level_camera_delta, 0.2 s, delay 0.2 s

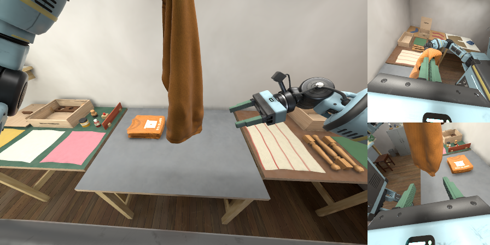R 178 258 329, -91 42 4, 3 -3 100, 70. L -43 -66 359, 94 33 -6, -7 3 -100, 4. Base. Head 3 41. Camera 632, 0 66 75, 100 0 0

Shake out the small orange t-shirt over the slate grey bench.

L500500500500500500501 B500500500
